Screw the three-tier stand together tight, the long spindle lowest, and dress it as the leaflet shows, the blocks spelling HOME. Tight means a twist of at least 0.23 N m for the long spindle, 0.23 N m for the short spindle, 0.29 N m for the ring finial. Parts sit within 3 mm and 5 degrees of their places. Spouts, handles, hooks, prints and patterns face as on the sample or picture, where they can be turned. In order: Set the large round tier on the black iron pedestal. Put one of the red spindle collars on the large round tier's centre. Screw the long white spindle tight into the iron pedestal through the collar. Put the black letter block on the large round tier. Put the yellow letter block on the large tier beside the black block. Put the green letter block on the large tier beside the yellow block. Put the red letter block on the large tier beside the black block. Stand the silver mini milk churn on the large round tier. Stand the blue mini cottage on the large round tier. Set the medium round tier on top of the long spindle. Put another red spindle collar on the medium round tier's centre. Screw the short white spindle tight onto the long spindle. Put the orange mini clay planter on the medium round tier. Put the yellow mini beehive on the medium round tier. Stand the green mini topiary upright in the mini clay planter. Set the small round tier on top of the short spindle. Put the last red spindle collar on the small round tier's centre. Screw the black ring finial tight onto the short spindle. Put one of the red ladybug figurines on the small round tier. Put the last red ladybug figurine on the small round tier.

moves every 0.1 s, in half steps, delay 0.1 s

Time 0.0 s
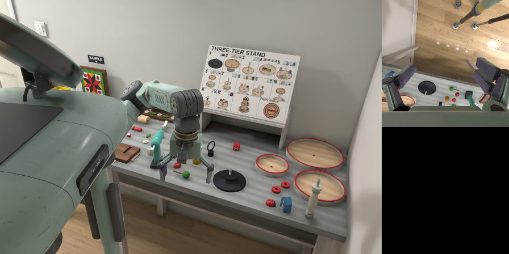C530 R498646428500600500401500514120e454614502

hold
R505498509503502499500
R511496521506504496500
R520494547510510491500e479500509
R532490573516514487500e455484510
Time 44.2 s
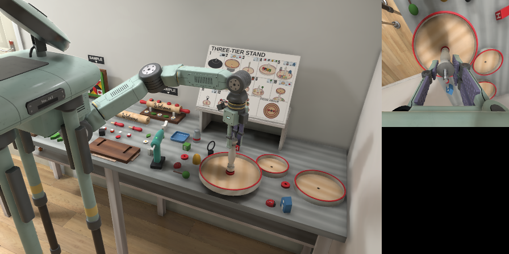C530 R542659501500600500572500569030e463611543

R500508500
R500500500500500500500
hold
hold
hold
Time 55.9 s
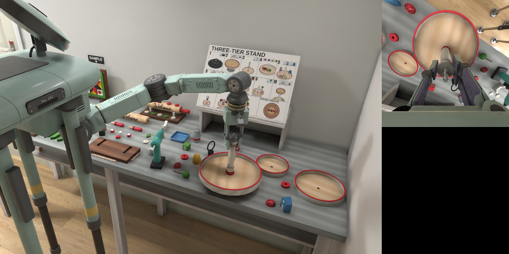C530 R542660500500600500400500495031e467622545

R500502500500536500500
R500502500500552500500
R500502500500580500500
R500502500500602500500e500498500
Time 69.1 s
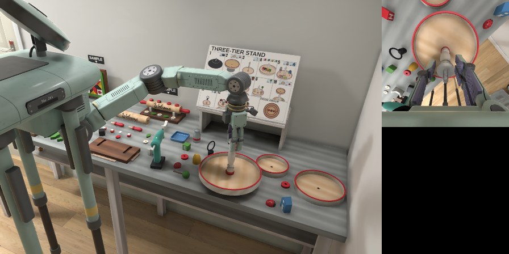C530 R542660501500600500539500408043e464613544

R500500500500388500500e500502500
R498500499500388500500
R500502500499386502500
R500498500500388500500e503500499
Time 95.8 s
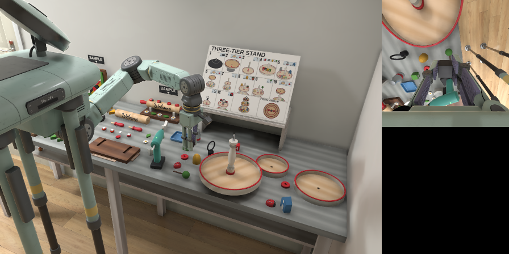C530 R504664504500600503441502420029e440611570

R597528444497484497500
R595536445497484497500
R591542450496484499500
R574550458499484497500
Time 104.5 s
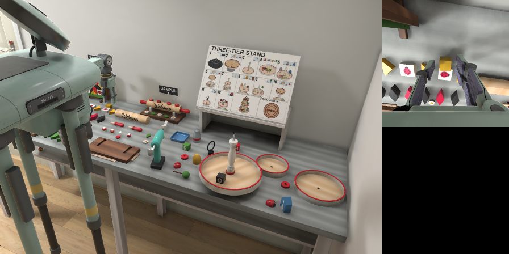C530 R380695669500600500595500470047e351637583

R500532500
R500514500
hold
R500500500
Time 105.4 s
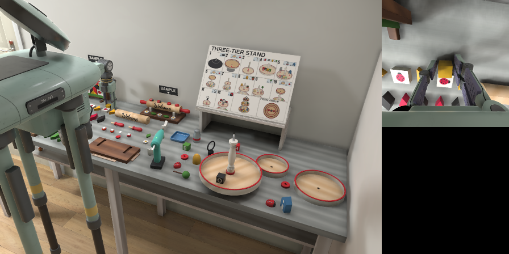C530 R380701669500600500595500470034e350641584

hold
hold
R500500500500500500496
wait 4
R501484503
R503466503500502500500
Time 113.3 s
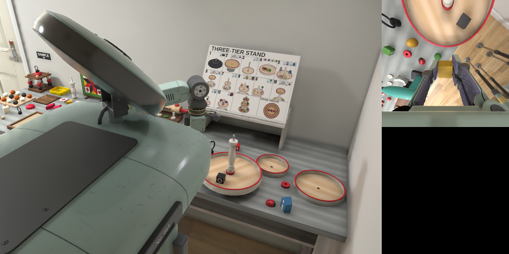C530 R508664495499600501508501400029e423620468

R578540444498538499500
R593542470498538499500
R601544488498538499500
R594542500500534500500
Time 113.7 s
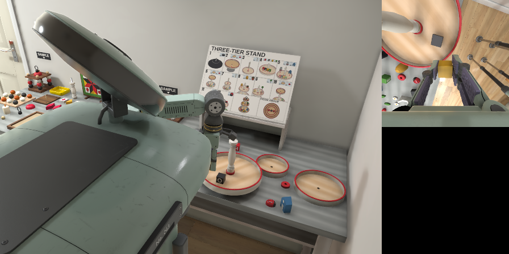C530 R523672482499600500481500402029e434623476

R580536505501528498500
R554528504501520498500
R532520502501514498500
R512510503
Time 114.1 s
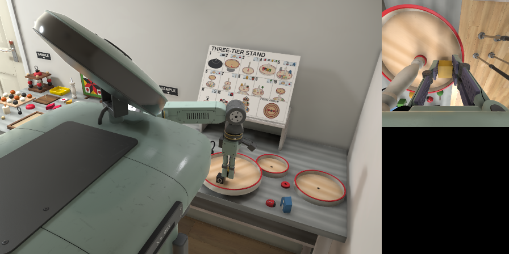C530 R538679482499600500462499407029e450627483

R504504501
hold
R500500500
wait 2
R501508498
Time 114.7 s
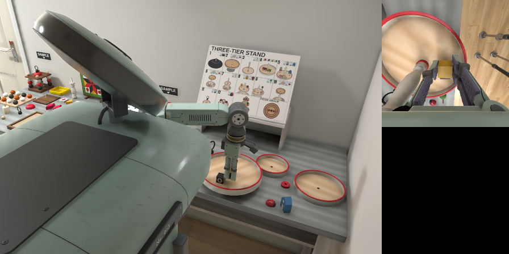C530 R541681483500600500458500409029e451628483

R503520499502500501500
R503530499
R502534501
R500532500
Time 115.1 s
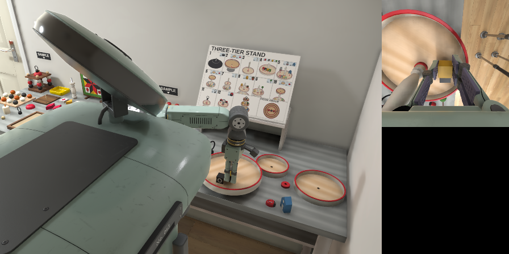C530 R541686482499600501458500409029e452629484

R500522500
R500512500
R500504500500500500510
R500502500500500500508
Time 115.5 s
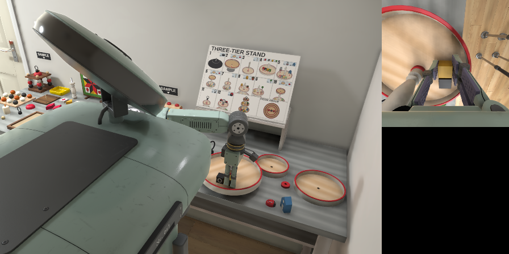C530 R541690482499600501458500409029e452631484

hold
hold
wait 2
R500484500
R500466500500498500500
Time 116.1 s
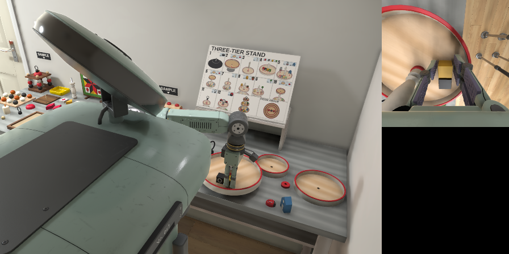C530 R541690482499600501458500409037e452631484

R498454499500494500500
R496452500500486500500
R487460501500476500500
R476470501500466500510
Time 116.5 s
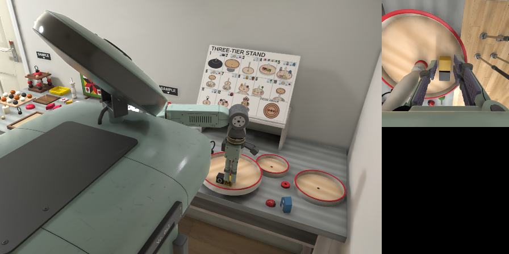C530 R541683482499600501461501408037e451627483

R467482502500462500500
R463486503500460500500
R456492502500460500500
R452494503500460500500
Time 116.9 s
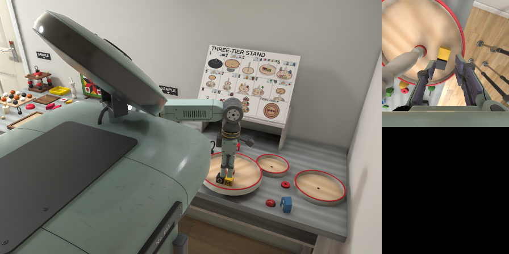C530 R536677483499600501484501401043e445623480

R449496504500460500500
R449498504500460500500
R448500506500460500500
R448502506500460500500e454500475
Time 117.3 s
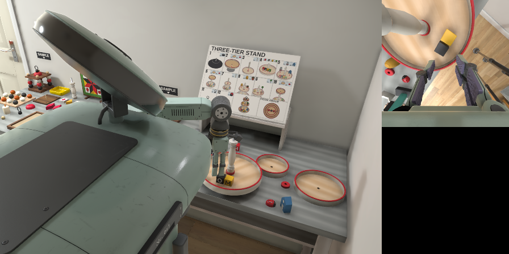C530 R525676484499600501517501401047e435621476

R449502510500460500500
R454502512498460499500
R459502518500460500500
R463504522499460502500
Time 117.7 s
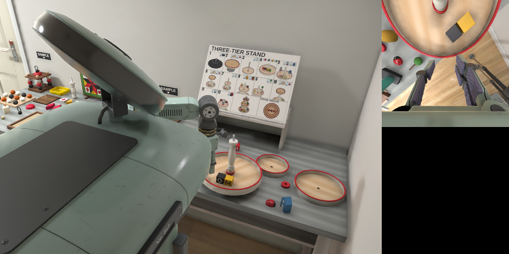C530 R515676485500600501544501410047e426620470

R466504526499460502500
R469504529500460500500
R473502530500460500500
R478504534500460500500
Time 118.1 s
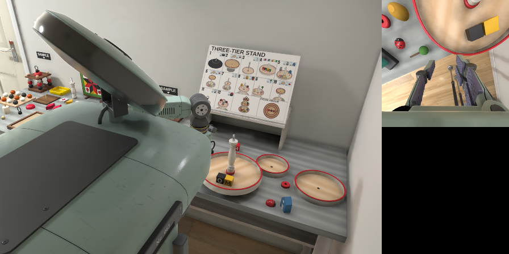C530 R507677491499600500568501426047e421619466

R480504540500460500500
R483506543502460501500
R486504546502460501500
R491506546500460500500
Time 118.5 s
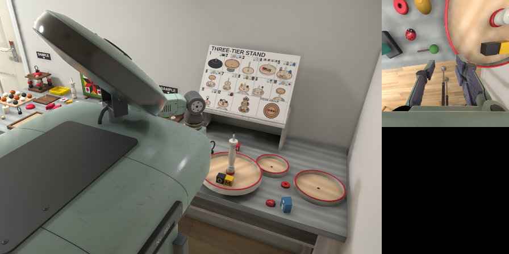C530 R503678498499600500586501449047e420618465

R491506550501460498500
R494506554503460499500
R496504554502460501500
R499506553500460500500
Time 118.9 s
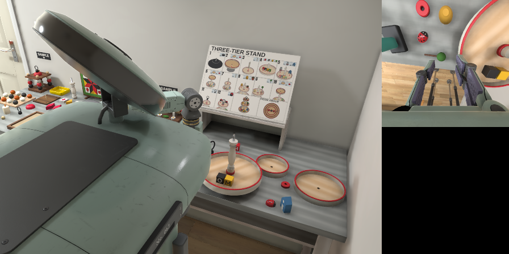C530 R502679509500600500597500476047e422617466

R496506554500460500500
R496508554502460501500
R496508554502460501500
R498508555503460499500
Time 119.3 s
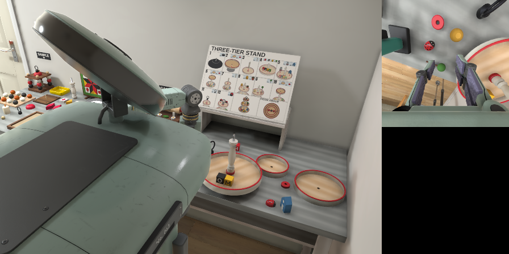C530 R501680520499600499600501504047e426617469

R496508554501460498500
R496508554500460500500
R497508552502460501500
R498508555502460501500
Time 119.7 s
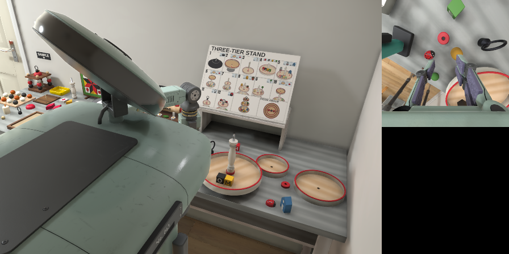C530 R500682531500600499595500532047e432618473

R499510553502460501500
R496510554500460500500
R496510554503460499500
R497510552503460499500
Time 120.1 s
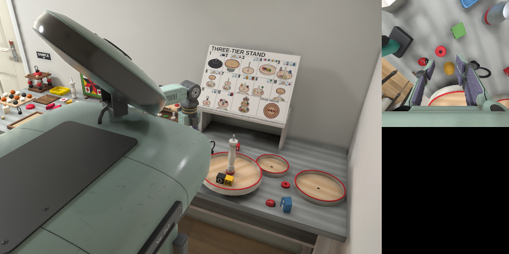C530 R500684542500600499581501558047e438620477

R497512552502460501500
R497514551500462500500
R498514544500466500500
R497512535502470501500
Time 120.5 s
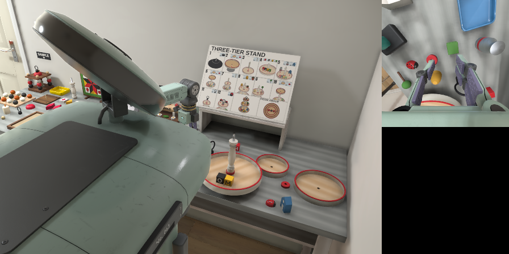C530 R499686553500600499562501579047e446623481

R498510523502478501500
R499508513502486501500
R500504504
hold
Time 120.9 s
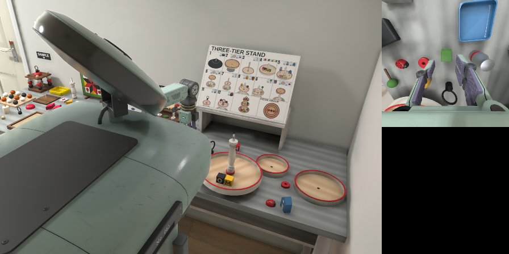C530 R499688558500600499549501587047e450626482

hold
hold
hold
R501512503501500498500
R501526503
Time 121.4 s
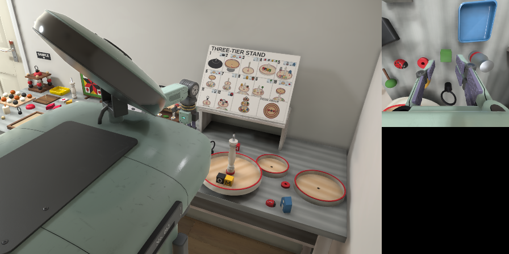C530 R499689558500600500548500588047e450626482

R500544500
R500552500
R500548500
R500532500
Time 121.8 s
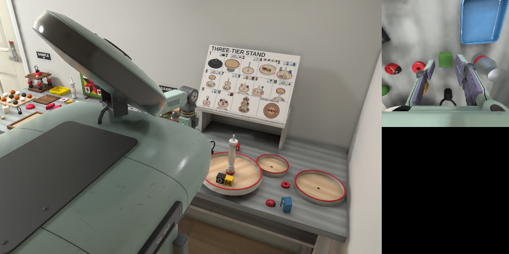C530 R499696559501600500548500588047e449629483

hold
R500504500
hold
R502500501500500500479
hold
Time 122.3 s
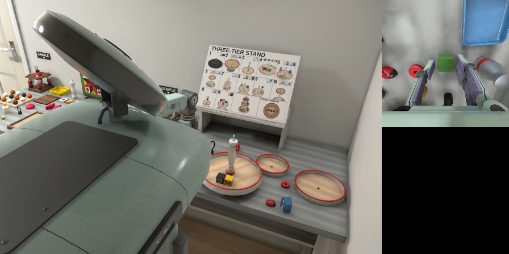C530 R499701559501600500548500588047e449631483

hold
hold
hold
hold
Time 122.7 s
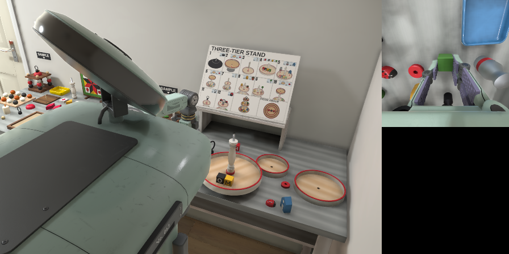C530 R499701559500600500548500588029e449631484

hold
R500500500500500500496
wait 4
R500486500
R499468497
R500446494
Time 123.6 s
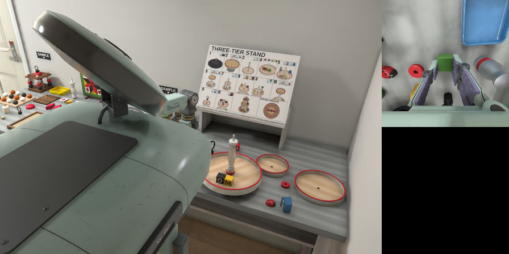C530 R499701559500600500548500588029e449631483

R500434483
R502428462
R505428438
R506434419498498499500
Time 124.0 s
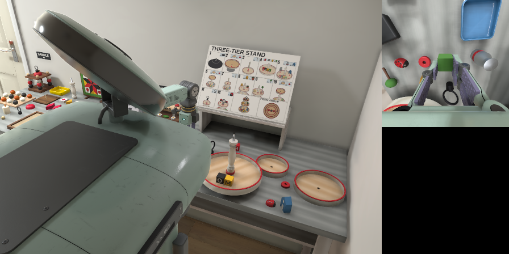C530 R499687555501600501548499588029e446624481

R508440409e445466465
R510448403e445486470
R515454403498498499500e449504476
R518460400e458496475
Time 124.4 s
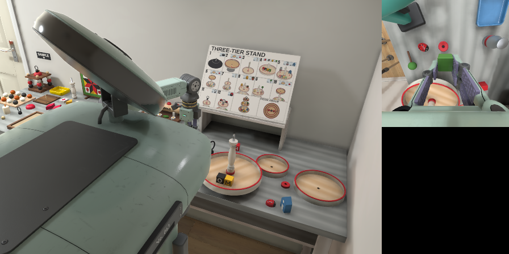C530 R501675537501600501547499588029e435616474

R523468397500498500500e466490476
R529478393e472504485
R535488395500498500500e481510493
R545496397500498500500e495498496
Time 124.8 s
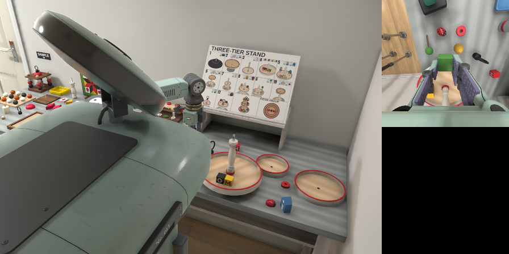C530 R505668516501600502546498589029e427615469

R555500403500498500500e513484501
R571506412e532484512
R580512426498498499500e549488523
R589520436
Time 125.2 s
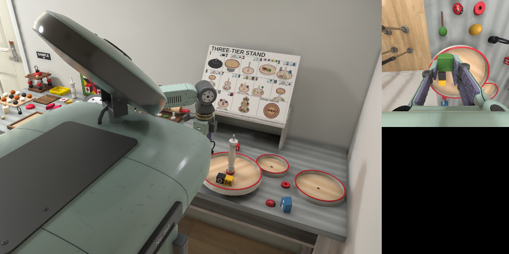C530 R516667497500600504545497589029e429613469

R594524447496498499500e576514543
R597528454496498499500e584534550
R595532460496498499500e586534544
R581536469
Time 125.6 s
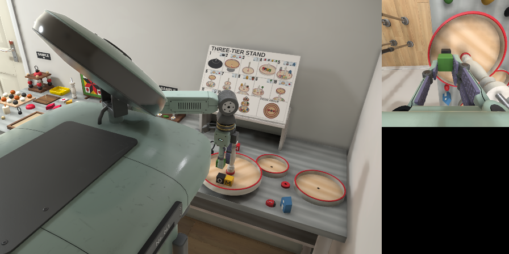C530 R534672485500600501543499590029e444615477

R564534474498500499500
R540532486
R520524493
R505514498
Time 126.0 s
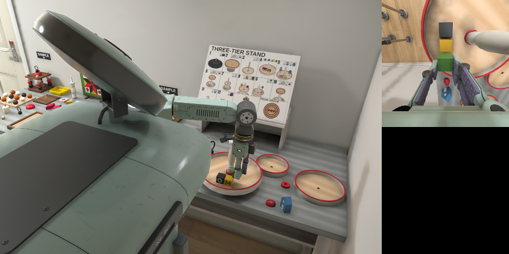C530 R547678479500600500543500590029e458618482

R501504498
hold
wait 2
R500510500500498500500
R500520500
